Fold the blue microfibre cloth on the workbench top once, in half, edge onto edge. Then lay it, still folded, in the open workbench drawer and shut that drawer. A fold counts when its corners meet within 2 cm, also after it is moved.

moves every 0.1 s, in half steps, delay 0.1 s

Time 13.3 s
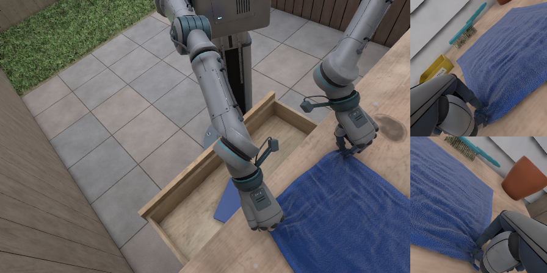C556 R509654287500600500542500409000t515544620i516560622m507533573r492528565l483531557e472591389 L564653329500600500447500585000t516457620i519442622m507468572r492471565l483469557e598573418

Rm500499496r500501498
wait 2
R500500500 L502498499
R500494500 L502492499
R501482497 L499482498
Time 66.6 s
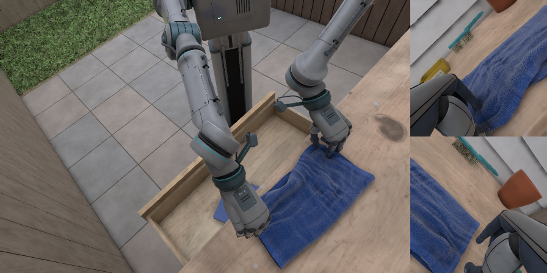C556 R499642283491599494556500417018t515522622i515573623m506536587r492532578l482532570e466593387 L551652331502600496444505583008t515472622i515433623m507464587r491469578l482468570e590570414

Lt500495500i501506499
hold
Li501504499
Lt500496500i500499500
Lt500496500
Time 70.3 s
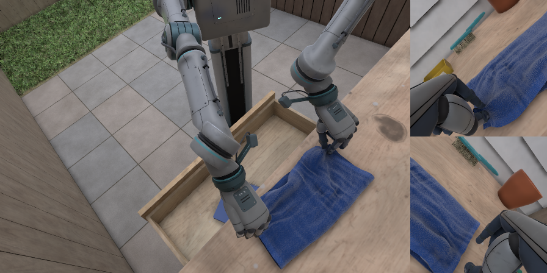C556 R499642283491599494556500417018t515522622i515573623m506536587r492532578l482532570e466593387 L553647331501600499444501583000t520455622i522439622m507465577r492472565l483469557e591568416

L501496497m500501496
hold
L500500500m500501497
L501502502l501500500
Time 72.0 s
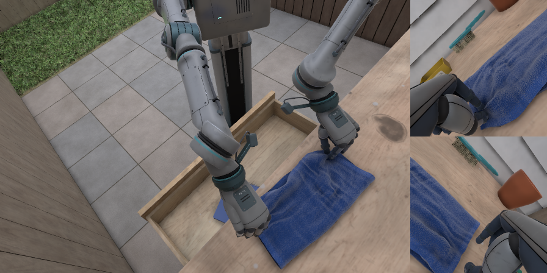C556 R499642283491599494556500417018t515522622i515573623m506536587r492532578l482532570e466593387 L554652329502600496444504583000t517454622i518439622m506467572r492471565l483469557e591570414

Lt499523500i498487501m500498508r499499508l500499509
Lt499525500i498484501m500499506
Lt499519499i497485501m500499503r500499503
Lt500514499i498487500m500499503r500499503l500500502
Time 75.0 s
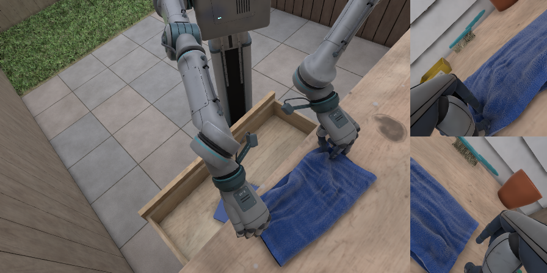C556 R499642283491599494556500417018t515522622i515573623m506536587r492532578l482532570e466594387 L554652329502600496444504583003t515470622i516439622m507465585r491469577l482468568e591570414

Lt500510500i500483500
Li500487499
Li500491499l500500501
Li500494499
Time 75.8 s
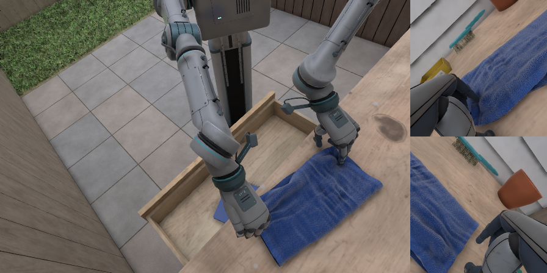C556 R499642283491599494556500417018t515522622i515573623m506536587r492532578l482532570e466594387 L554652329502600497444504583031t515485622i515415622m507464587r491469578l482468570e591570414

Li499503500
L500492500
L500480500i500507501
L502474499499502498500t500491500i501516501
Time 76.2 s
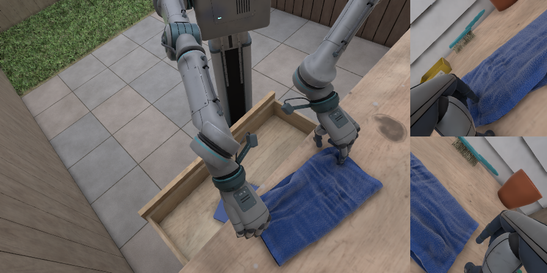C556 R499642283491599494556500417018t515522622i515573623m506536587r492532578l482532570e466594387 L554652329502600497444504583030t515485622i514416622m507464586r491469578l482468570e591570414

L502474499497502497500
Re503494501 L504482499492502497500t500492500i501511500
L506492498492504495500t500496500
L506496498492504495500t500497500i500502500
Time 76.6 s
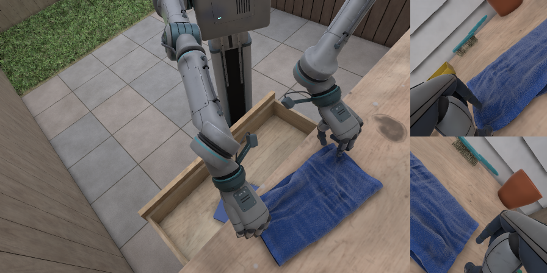C556 R499643283491599494556500417018t515522622i515573623m506536587r492532578l482532570e466593387 L555647329504600494445507583014t515477622i515432623m507464587r491469578l482468570e592568416

L506498498490504495500
L506498498489504493500t500496500
L504498499491504493500t500499500i500502500r500500499
Re503494501 L504498499492504495500t500499500i499500500
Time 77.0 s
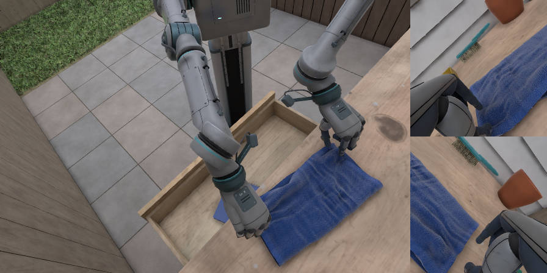C556 R499642283491599494556500417018t515522622i515573623m506536587r492532578l482532570e466594387 L556646328508599486449516584010t516474622i515434623m507464587r491469578l482468570e592567417

L506498498490504495500t500498500
L506498500490504495500i500499500e508504505
L506500500492504495500
L504508499494502496500t499499500
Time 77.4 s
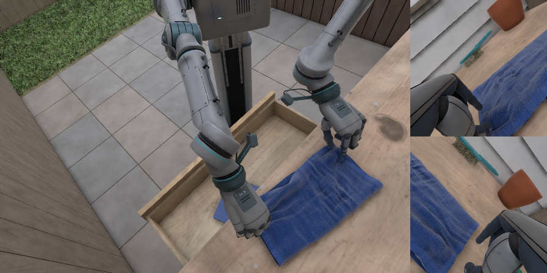C556 R499642283491599494556500417018t515522622i515573623m506536587r492532578l482532570e466593387 L558645328511597479452524584008t516472622i515434623m507464587r491469578l482468570e593567418

Re503492501 L502518499497502497500
L500524500
L500526500
L499522503
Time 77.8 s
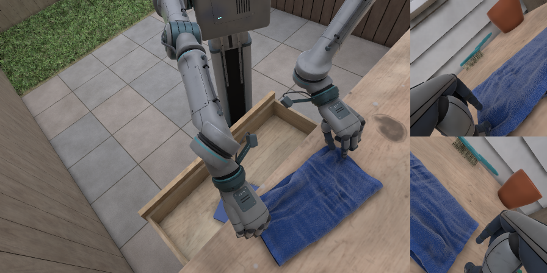C556 R499642283491599494556500417018t515522622i515573623m506536587r492532578l482532570e466593387 L558649327513596476454527584007t515471622i515434623m507464587r491469578l482468570e593568417

L496512506500498500500
L490506512503498501500t500498499i500499500
L484504519505498502500m500501499r500500498l501500500
L483502522506496504500m500501498l501500499
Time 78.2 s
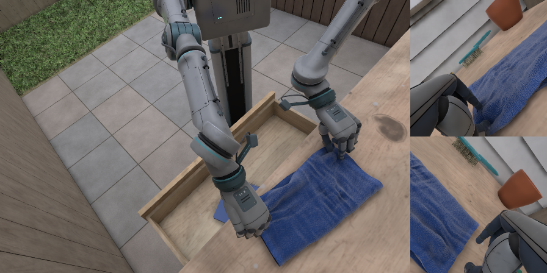C556 R499642283491599494556500417018t515522622i515573623m506536587r492532578l482532570e466594387 L557652329513596477453527584005t515469621i515434623m507464587r491469578l482468570e593569416

Re504494500 L481502522506496504500t500501501
L484500519505498502500r500501498
L487500518
L492500512503498501500
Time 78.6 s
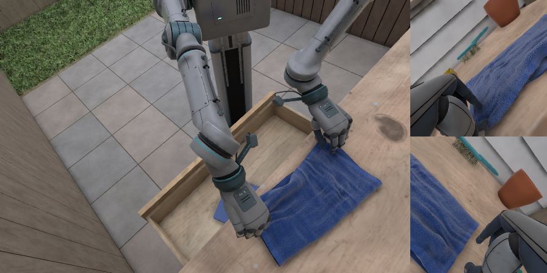C556 R499643283491599494556500417018t515522622i515573623m506536587r492532578l482532570e466593387 L554652334511598481451522584003t515467621i515433623m507465585r491469577l482468569e592568416

Lm500500499
hold
hold
R503502501499502498500t500505500i500495500e510474503 L500502500
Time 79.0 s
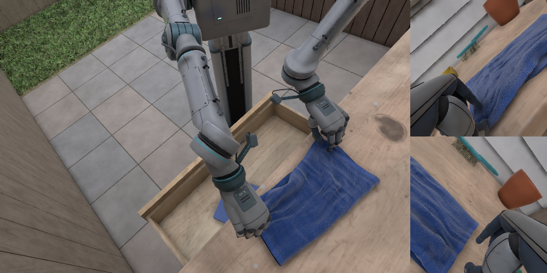C556 R499642283491599494556500417018t515522622i515573623m506536587r492532578l482532570e466594387 L552652335511598482450521584004t515468621i515433623m507464584r491469577l482468569e592567416

R502504506501504497500e512454508
R504504511502508495500i500494500
R504508516504512494500t500504500i500495499
R505510518504514494500
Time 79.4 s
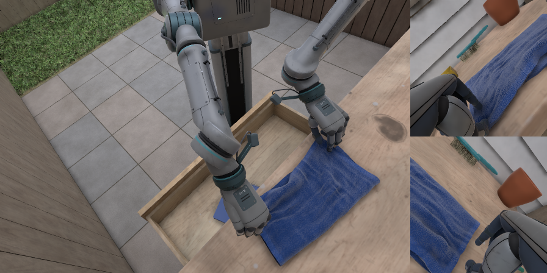C556 R500643284493600495553500415011t515526622i515569623m506536587r492532578l482532570e468586389 L552652335511598482450521584004t515467621i515433623m507464584r491469577l482468569e592567416

R504510516503512492500t500503500i500498500
R504510516503512492500t500499500i500501500m500500499r500499499
R503512514502512495500t500502500
R504520511503508497500i500501500 L502502499503500501500
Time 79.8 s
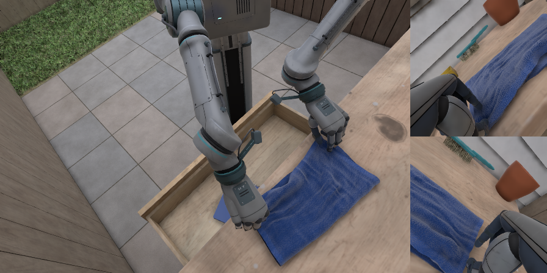C556 R501646288498600499545500411007t515529622i515565623m506536587r492532578l482532570e471578391 L552652335511598482450521584004t515467621i515433623m507464584r491469577l482468569e592567416

R502526506501506497500m500500499r500500498l500500499 L501502497506500504500
R501528502i500498500m499500500r500500499l500500501 L502504495514500510500
R500524500i500499500m500500501 L504506494522500513500
R500518500 L506504493519500512500
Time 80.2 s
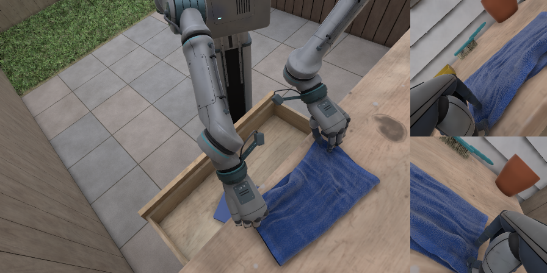C556 R501650290500600500540500408005t515530622i515566623m506536586r492531577l482532569e472578392 L552652335507599488449514585004t515467621i515433623m507464584r491469577l482468569e593568417

R500512500 L505504496514500510500
R500508500
L502504499503500501500
hold
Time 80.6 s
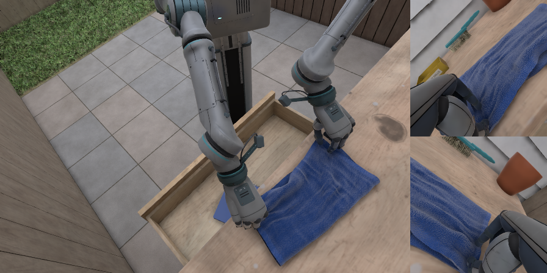C556 R501653290500600499540499408005t515530622i515565623m506536587r492531578l482532570e472579391 L553652335500600499449501586004t515468622i515433623m507464584r491469577l482468569e594570417

Rt500499501
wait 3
Rt500505500i501495499 Lt500499500i500501500
Lt501492498i501508499m500501499r500500497l501500499
Rt500506500i501497500 Lt502485494i502516496m500502496r500501496l501501496
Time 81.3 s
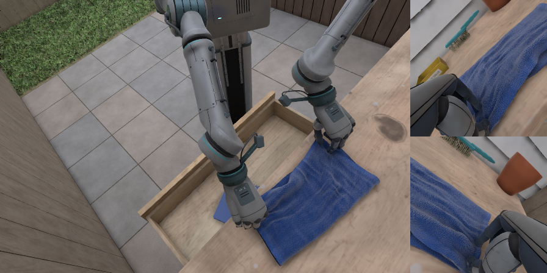C556 R501653290500600499540499408002t515532622i516563622m506536587r492531578l482532570e472579391 L553652335500600499449501586003t515467622i516434623m507465584r491469576l482468569e594570417

Rt500505500i500502501 Lt502481492i503521494m500502496r500501496
Rt500505500 Lt502485493i503517494m500502496r500501496l501501496
Rt500505499i500497499 Lt501488495i502513496m500501496r500501496l501500496
Rt500506499 Lm500501496r500501496l501500496
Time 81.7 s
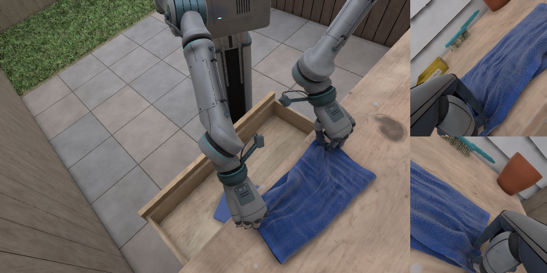C556 R501653290500600499540499408000t515537623i516563622m506536587r492531578l482532570e472579391 L553653335500600499449501586000t517458618i517443621m507467580r492470572l483469564e594570417

Ri500498500 L499502498i502514496m500501496r500501496l501500496
Rt500505500i499503501 Lt501483493i503518493m500501496r500501496l501500496
Lt501482493i503519492m500501496r500501496
Rt500506499i500497499 Lt502481493i504520492m500501496r500500496
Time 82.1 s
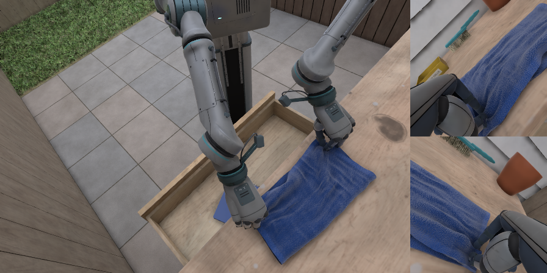C556 R501653290500600499540499408000t515539623i516563622m506537587r492531578l482532570e472579391 L553653335500600499449501586000t516458619i517443621m507468575r492472568l483469558e594570417

Rt500507499 Lm500500496l500500499
Ri500498500
Rt500507499i499504501 Lt503483492r500499497
Rt500508499m500499499
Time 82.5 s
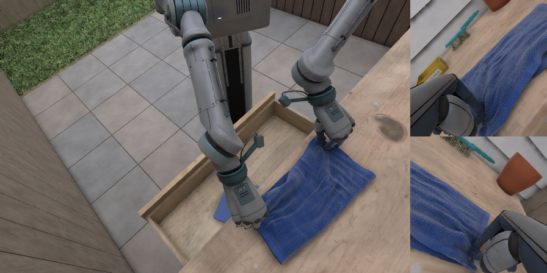C556 R501653290500600499540499408000t515540624i516561622m506537588r492531578l482532570e472579391 L553653335500600499449501586000t515455619i517446620m507467571r492472565l483469557e594570417

Rt500508498i501497499 Lt503483492
Ri501496499
Ri500499500 Li504519492
Ri499504501
hold
Ri500497499 Lt504483492
hold
Rt499503498i500497499
Ri499504501
Ri499505501
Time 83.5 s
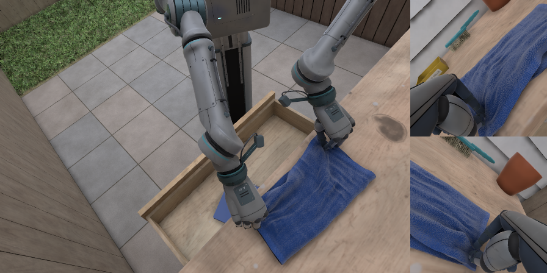C556 R501653290500600499540499408000t516541624i516560621m506538588r492531578l482532570e472579391 L553653335500600499449501586000t514455620i517446621m507467571r492471564l483469556e594570417

Rt499502499i499504501
Ri500498500
Ri501496499
Rt500501499i501496499
hold
Ri499504501
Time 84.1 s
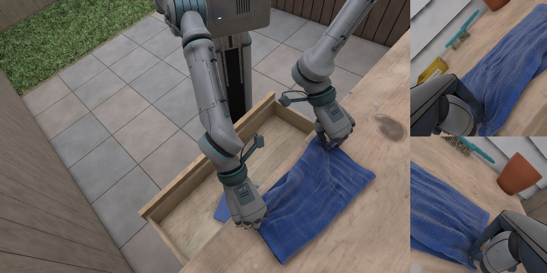C556 R501653290500600499540499408000t515540622i516560622m506537587r492531578l482532570e472579391 L553653335500600499449501586000t514455620i517446621m507467571r492471564l483469556e594570417

Rt500500499
Lt504482492
Ri500498500
Rt500499500i501496499
Ri501496499 Lt504482491
Rt500498500
Ri499504501
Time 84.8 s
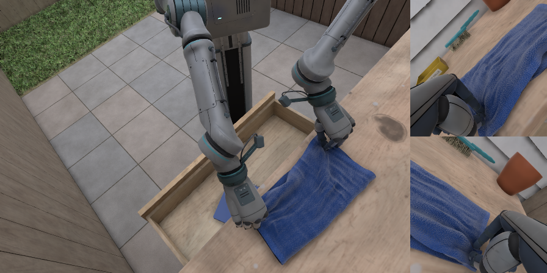C556 R501653290500600499540499408000t515539621i516561622m506536587r492531578l482532570e472579391 L553653335500600499449501586000t514454620i517446621m506467571r492471564l483469556e594570417

hold
Rt499498501
Ri500499500
Rt500498501i501496499
Ri501496499
hold
Ri499504501
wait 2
Ri500499500
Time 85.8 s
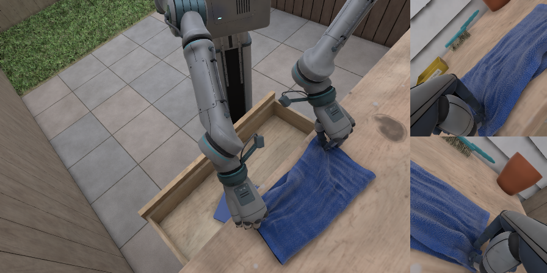C556 R501653290500600499540499408000t515539621i516563622m506536587r492531578l482532570e472579391 L553653335500600499449501586000t514454620i517446621m506467571r492471564l483469556e594570417

Ri501496499
Ri501496499
hold
Ri499504501
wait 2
Ri500499500
Ri501496499
Ri501496499
hold
Ri499504501
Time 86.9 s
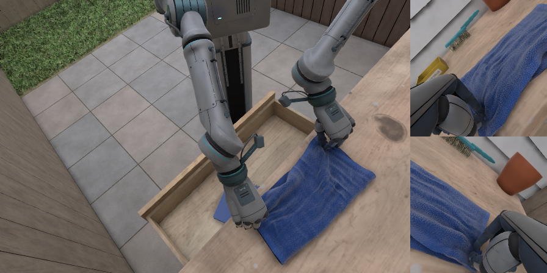C556 R501653290500600499540499408000t515539622i516560622m506536587r492531578l482532570e472579391 L553653335500600499449501586000t514454620i517446621m506467571r492471564l483469556e594570417

hold
Rt499500500i499507501
Rt501511497i501494499m500499498r500500498l501500499
Rt502519493i503484496m500498496r500499496l501499496
Rt503522490i504479494l502499496
Rt502522490i503480493m500498496r500499496l502499496
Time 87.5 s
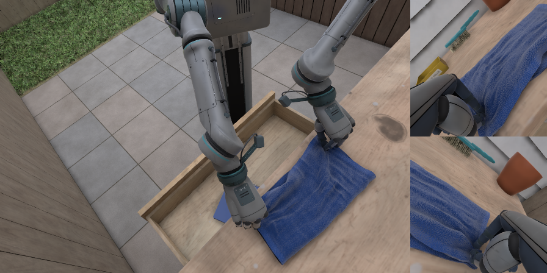C556 R501653290500600499540499408000t517543621i517559622m506536585r492531575l482531567e472579391 L553653335500600499449501586000t514454620i517446621m506467571r492471564l483469556e594570417

Rm500498496r500499496l502500496
R502500499t501522490i502480493m500498496r500499496l501499496 L500500500
R499496498m501498496r500499496l501499496 L500494500
R499486498m501498496r500499496l500499496 L500484500i504520492
R500474500r500499496 L500474500
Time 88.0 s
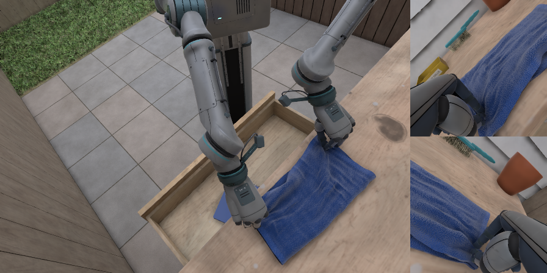C556 R501653290500600500540500408000t516544621i516560622m506536583r492529571l484530562e472579391 L553652335501600499449501586000t514454620i517446621m506467571r492471564l483469556e594569417

R500466500m500498496r500499496 L500466500t504481491
R500462500r500499496l501501498 L500464500t504480491i504520491m501500499
R500470500r500500496 L500470500
R500484500m501499496
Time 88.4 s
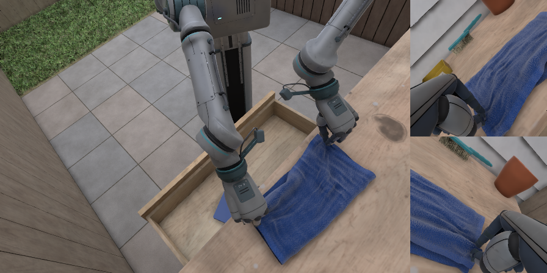C556 R501646290500600500540500408000t516545621i516560622m506536582r492528567l483530558e472576392 L553646335500600499449501586000t514455620i517446620m507467571r492471564l483469556e594566419

Rl500501499 Lt504480490i504521491m500501499
Rm501499496r500500497 L499500498
Rt502521490m500499496 Lt504481491i504520492m500501498e504506500
Lt502490496i502511496r500501497l501500498
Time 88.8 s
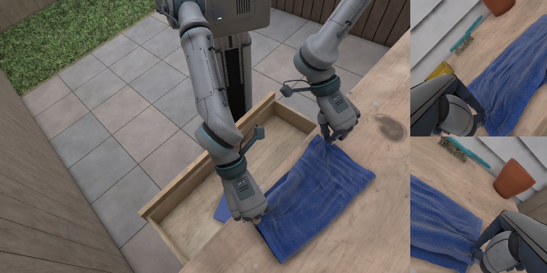C556 R501644290500600500540500408000t516545621i516560622m507536581r492528565l483531556e472574393 L553644334500600499449501586000t514454621i517446621m507467571r492471564l483469556e594566419

Rm500499496r499501499 Lt502499499i501502499
Rm500499496 L500500500i501501499m500501500r499500500l501500502
Rm500499496 Lt501498499i501501499m500500503r499499503l501500506
Rm500499496 Lt501500500i500500499r500500502
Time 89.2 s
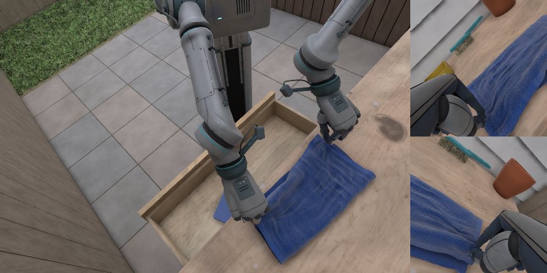C556 R501644290500600500540500408000t516545621i516561622m506536578r492529564l483531556e472575393 L553644334500600499449501586000t514456621i518445621m507467571r492472562l483469555e595566419

R501500502m501499496 L501502502500498500500t500509501i499493501m500498505r500500504l501501505
R503500503 L500502504500496500500t500519501i498485502m500499507r499498509l500499506
Rm500499497 L500502504497496499500t500520501i498483503m500498512r499498507l499498511
R503500503 L499502503497496499500t500514500i498489501m500500508
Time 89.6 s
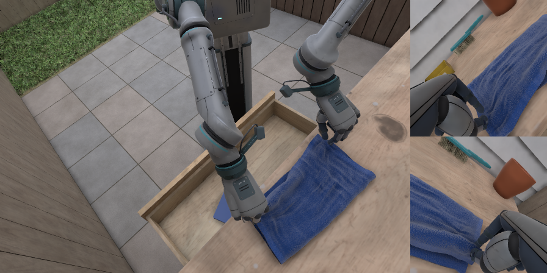C556 R502644290500600500540500408000t516545621i516561622m507535574r492529564l483532556e472574393 L553644335500600499447501585000t515464622i517438622m507466576r492471570l483470561e594566419

R503500503m500498498 L499502503499496498500t500506500m500499505r500499503
R503500503 L499502503499496498500m500499503r500499503
R503500503m501499498 L500502504498496501500
R503500503m500499497 L500502504498496501500m499499502
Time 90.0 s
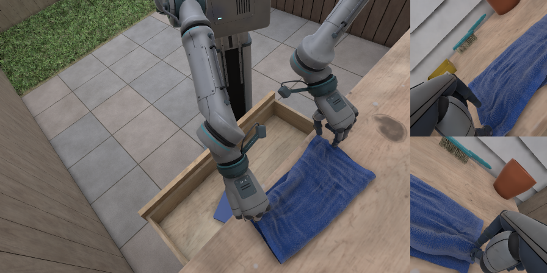C556 R502644290500600500540500408000t516545621i516561622m507534573r492529564l483532556e473574393 L553644336502600498445503583016t514478622i515427623m507465585r491469577l482468569e593566419

R503500503 L500500504499496498500t500499500
R503500503 L499502503499496498500t501495500i500501500
Rm500499498 L499504503l500500501
L499506503500498500500t500495500
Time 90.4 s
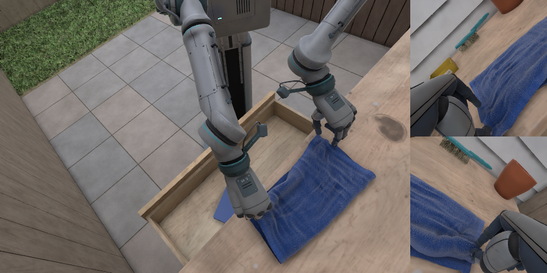C556 R503644291500600500540500408000t516545621i516561622m507534571r492529564l483532556e473573394 L553644336502600497442504582016t515476622i515427623m506464587r491468578l482468570e593565419

L501506502i500501500
R500500500 L500506500i500501500
L500508500t500501500i500497500
Lt501494498i501504499m500500499r500501499l501500499
